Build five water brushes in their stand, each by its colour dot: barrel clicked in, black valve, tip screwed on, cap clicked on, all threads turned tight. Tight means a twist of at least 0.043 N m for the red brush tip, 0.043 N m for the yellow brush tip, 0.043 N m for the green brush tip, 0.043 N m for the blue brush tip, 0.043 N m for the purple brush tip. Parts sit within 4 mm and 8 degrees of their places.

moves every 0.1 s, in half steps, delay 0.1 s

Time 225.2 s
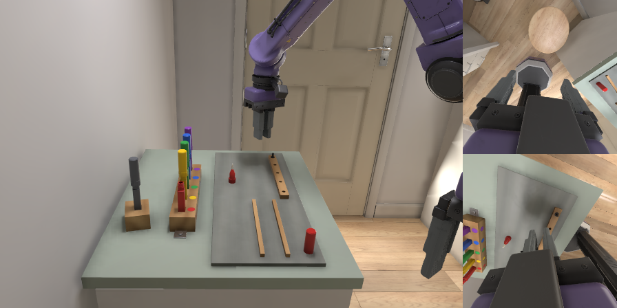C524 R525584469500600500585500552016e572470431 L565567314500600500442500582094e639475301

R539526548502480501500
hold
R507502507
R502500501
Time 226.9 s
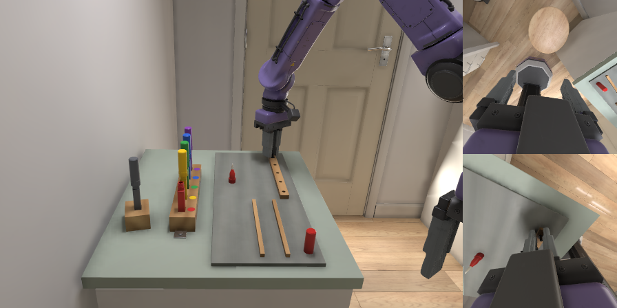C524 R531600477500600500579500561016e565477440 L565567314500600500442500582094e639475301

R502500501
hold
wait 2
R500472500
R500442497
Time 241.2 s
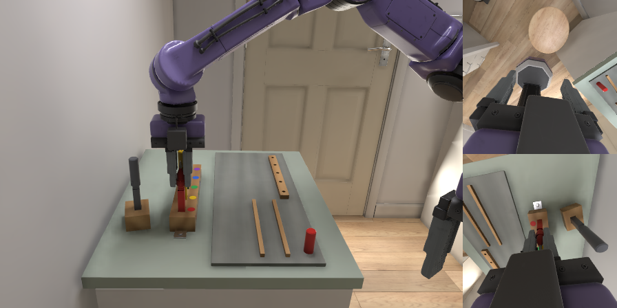C524 R479583399501600500400501504017e551490417 L565567314500600500442500582094e639475301

R497502500502644501500
R497502500502644501500
R497502500502644501500
R496500502502646501500
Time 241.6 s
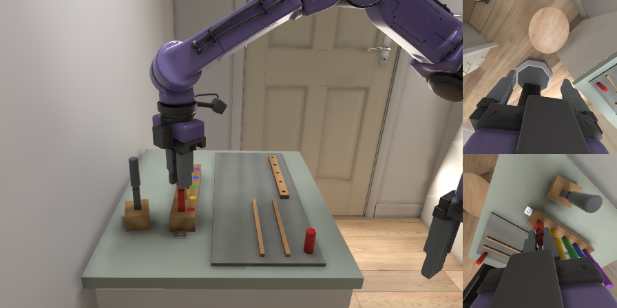C524 R479583399501600500435501576017e552490410 L565567314500600500442500582094e639475301

R498500503502646501500
R499500502502646501500
R499500502502644501500
R499500502502644501500
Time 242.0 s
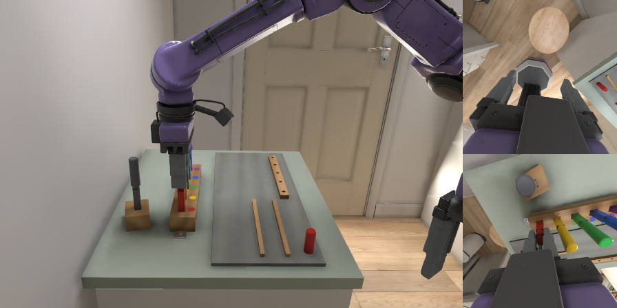C524 R478583399501600500500500600017e553491404 L565567314500600500442500582094e639475301

R499500502502644501500
R499500502502646501500
R500500500502646501500
R500500500502646501500
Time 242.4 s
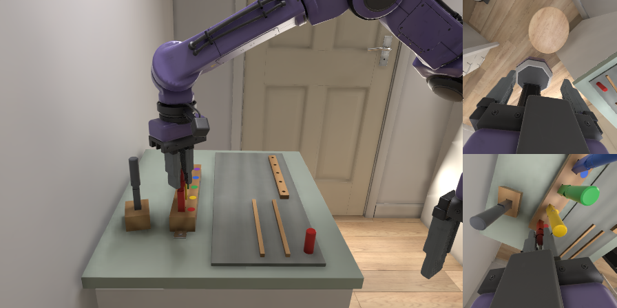C524 R478583400501600500579500561017e554493399 L565567314500600500442500582094e639475301

R500498500502644501500e507512466
R500498500502644501500
R500498500502644501500
R500498500502646501500e508518469
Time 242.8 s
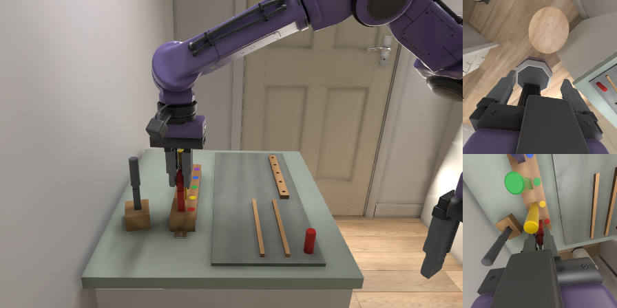C524 R478583400501600500599499484017e555494394 L565567314500600500442500582094e639475301

R500498500502638501500
R500498500502600501500
R500498500500556503500
hold
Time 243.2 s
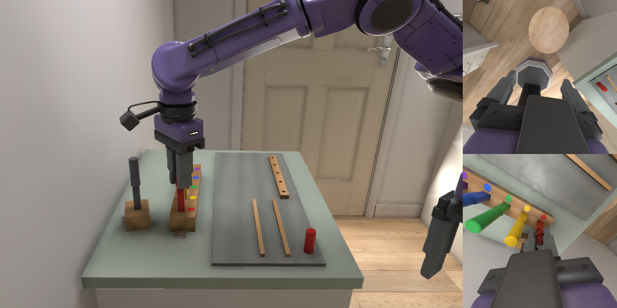C524 R479583400501600500566499425017e556497390 L565568314500600500442500582094e639475301

hold
hold
R498498499500500500510
R498498499500500500508
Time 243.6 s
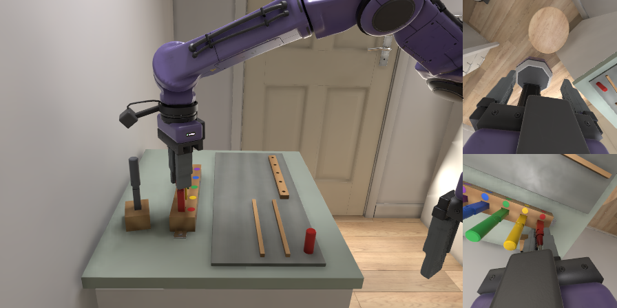C524 R479583400500600500553500415017e556497389 L565567314500600500442500582094e639475301

hold
R502500501
R502500501502492501500
R500500500500454500500
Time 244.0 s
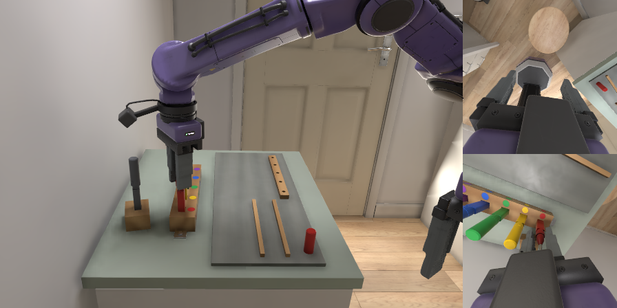C524 R478583400500600500553500415025e556497390 L565567314500600500442500582094e639475301

R500500500500412500500e498496506
R498502499500376500500
R500502500500360500500
R501502498500356500500
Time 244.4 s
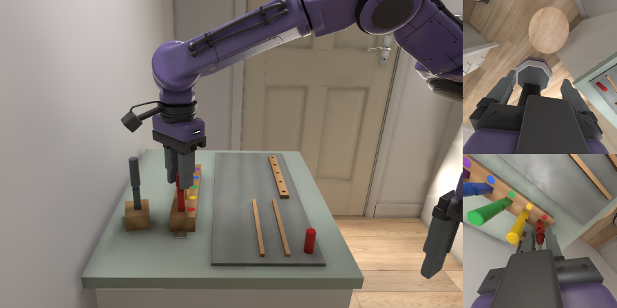C524 R478583400500600500575500433025e556496390 L565567314500600500442500582094e639475301

R501500498500354500500
R500498500500354500500
R500498500500354500500e495488524
R500500500498354499500
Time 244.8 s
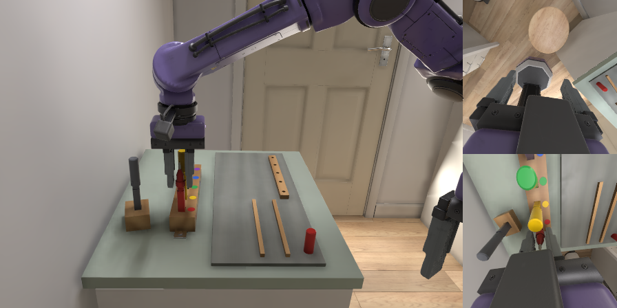C524 R478583399500600500598500517025e555494394 L565567314500600500442500582094e639475301

R500500500498356499500
R500500500500356500500
R500498500500356500500
R501498498500354500500e496490529
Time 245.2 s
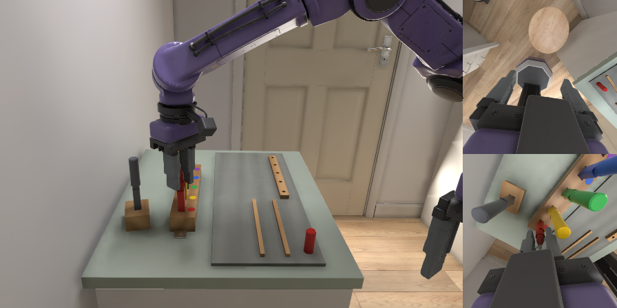C524 R478583400500600500555500583025e554492399 L565567314500600500442500582094e639475301

R503500500500354500500
R500500500500354500500
R500500500500354500500
R500500500500356500500
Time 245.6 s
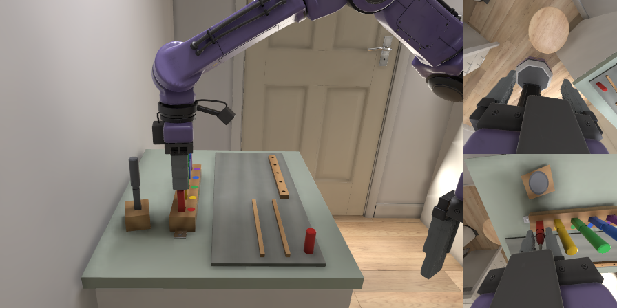C524 R478583399500600500477500597025e554491404 L565567314500600500442500582094e639475301

R500498500500356500500
R500500500500356500500
R500500500500354500500
R500500500500354500500e494502540
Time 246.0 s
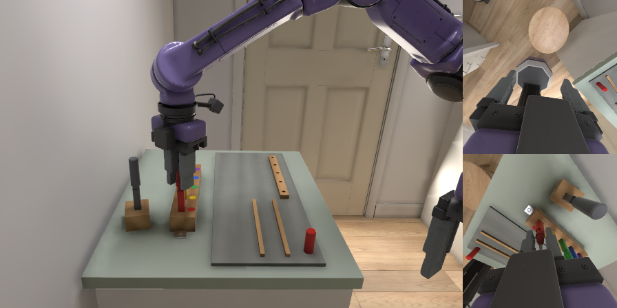C524 R478583399500600500414500550025e552490411 L565567314500600500442500582094e639475301

R500500500500354500500
R500500500500356500500
R500498500500356500500
R500498500500356500500
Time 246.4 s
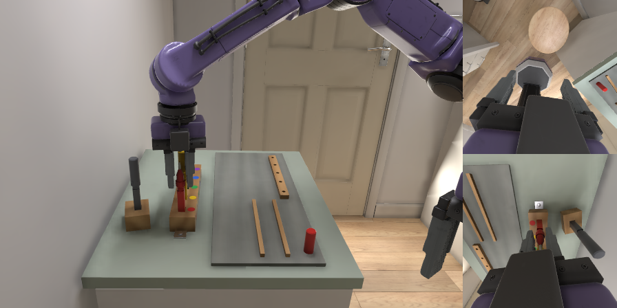C524 R478583399500600500404500471025e551491418 L565567314500600500442500582094e639475301

R500498500500354500500
R500500500500354500500
R501500498500356500500
R500500500500356500500
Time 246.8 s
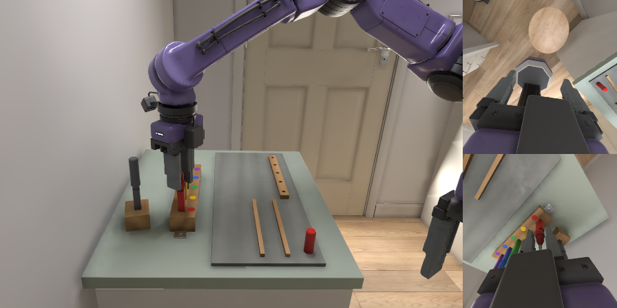C524 R478583399500600500455500411025e550493426 L565567314500600500442500582094e639475301

R500500500498356499500
R502500501498354499500
R500500500498362499500e495532545
R500500500500400500500
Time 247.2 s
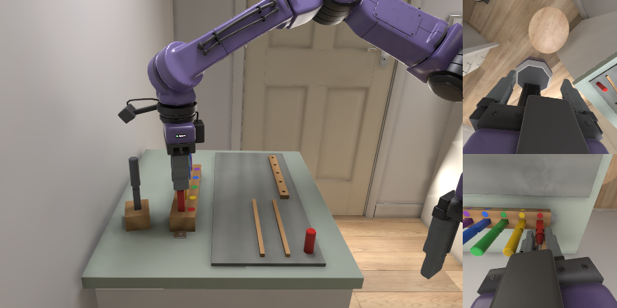C524 R478583399500600500534500406025e549497432 L565567314500600500442500582094e639475301

hold
hold
R501498498500496500497
hold
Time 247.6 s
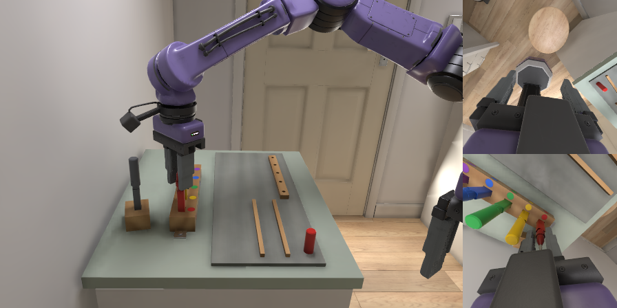C524 R478583400500600500570500429025e548500436 L565567314500600500442500582094e639475301

R500500500499500502497
R500500500
R500500500500500500497
hold
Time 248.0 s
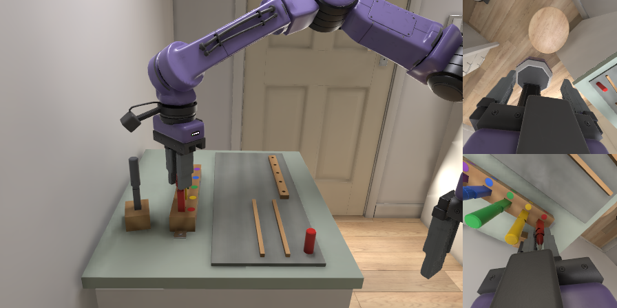C524 R478583399500600500571500430019e548500437 L565567314500600500442500582094e639475301

hold
hold
R500500500500546500500
R500500500500592500500
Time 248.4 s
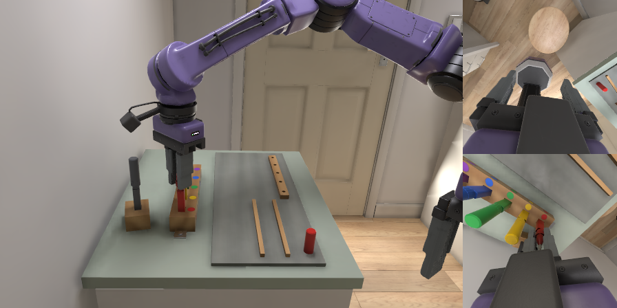C524 R478583399500600500571500430018e548500436 L565567314500600500442500582094e639475301

R500500500500630500500
R500500500500642500500
R500500500500644500500
R500500500502644501500
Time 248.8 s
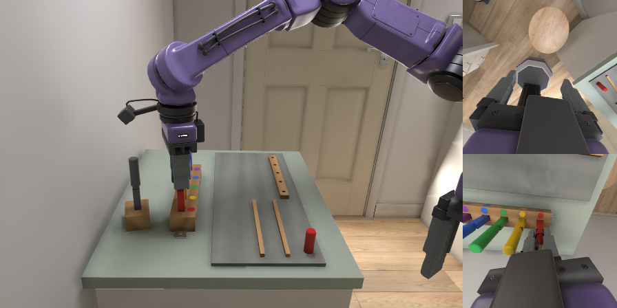C524 R478583399500600500521500402018e549497432 L565567314500600500442500582094e639475301

R500500500502644501500
R500500500502646501500
R500500500500646500500
R500500500500646500500
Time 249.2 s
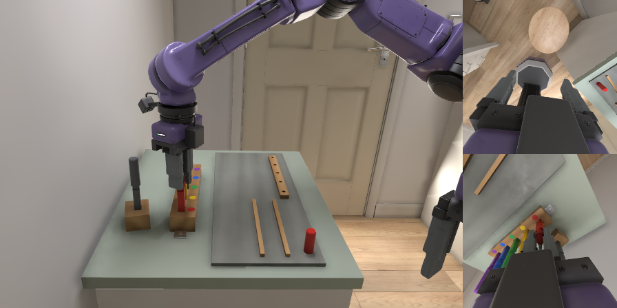C524 R478583399500600500453500412018e550493426 L565567314500600500442500582094e639475301

R500500500500644500500
R500500500500644500500
R500500500502644501500
R500500500502646501500
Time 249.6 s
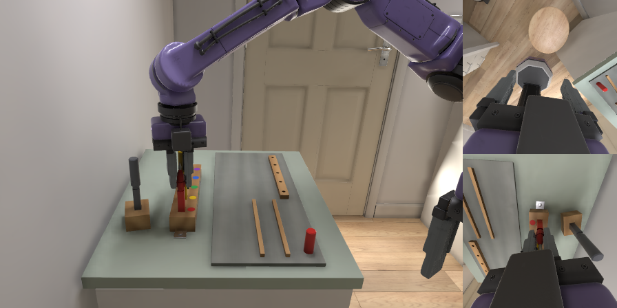C524 R478583400500600500401500484018e551491419 L565567314500600500442500582094e639475301

R500500500502646501500
R500500500500646500500
R500500500500644500500
R500500500500644500500
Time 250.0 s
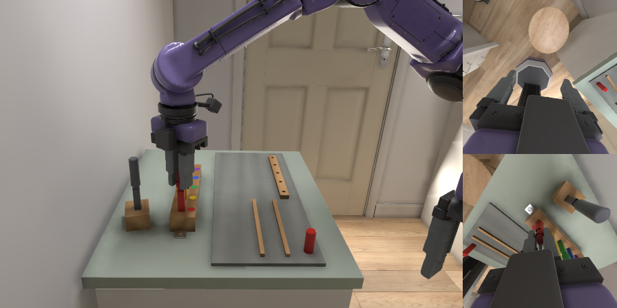C524 R479583399500600500421500561018e552490411 L565567314500600500442500582094e639475301

R500500500500644500500
R500500500500646500500
R500500500500646500500
R500500500500646500500
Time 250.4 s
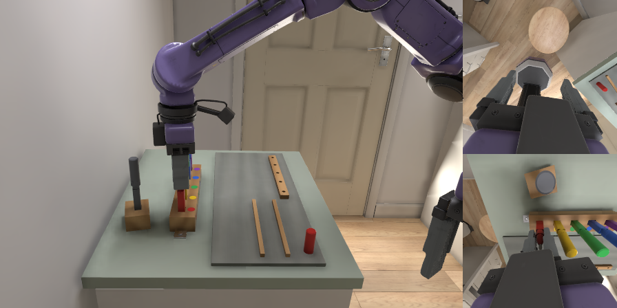C524 R479583399500600500490500599018e553491405 L565567314500600500442500582094e639475301

R500500500502644501500
R500500500502644501500
R500500500502644501500
R500500500500646500500
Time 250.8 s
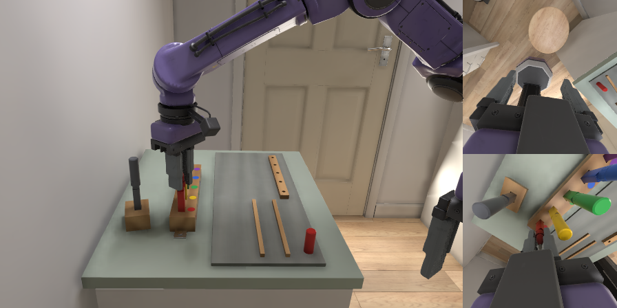C524 R479583399500600500565500576018e554492399 L565567314500600500442500582094e639475301

R500500500500646500500
R500500500500646500500
R500500500502644501500e505516469
R500500500502644501500
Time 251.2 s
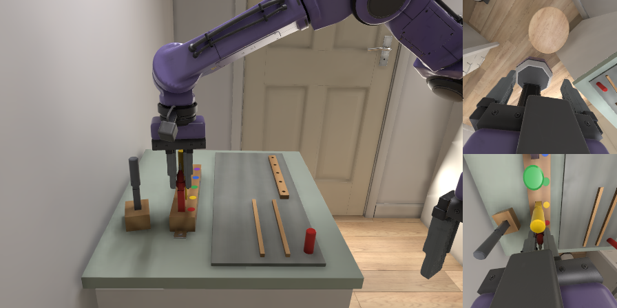C524 R479583399501600500599499515018e555494395 L565567314500600500442500582094e639475301

R500500500502646501500
R500500500499638502500
R498500499499600502500
R500500500500556500500
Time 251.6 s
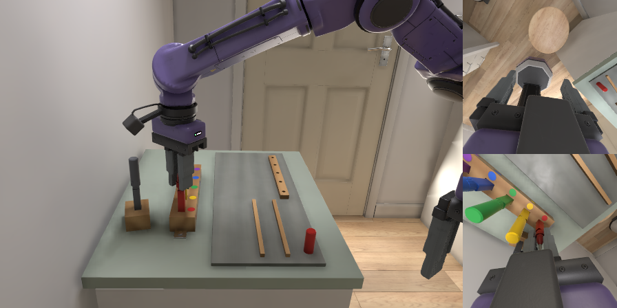C524 R479584399500600500572500431018e555496391 L565567314500600500442500582094e639475301

hold
hold
hold
hold
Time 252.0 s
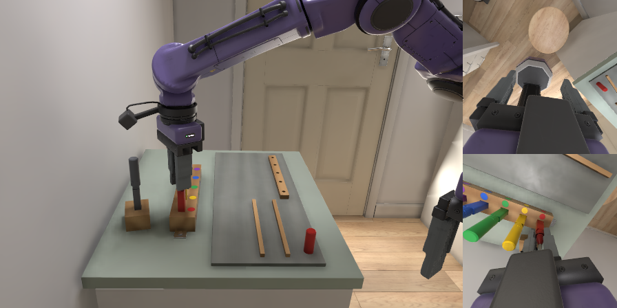C524 R479584399501600500553500415018e555497390 L565567314500600500442500582094e639475301

R500500500500522500500
R500500500500542500500
R500500500500542500500
hold
hold
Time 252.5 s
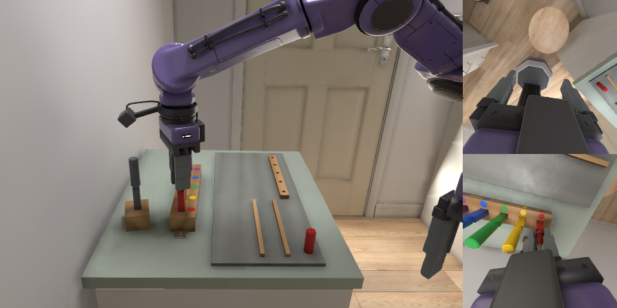C524 R479584399501600500539500408018e555497390 L565567314500600500442500582094e639475301

hold
hold
R500500500500500500508
hold
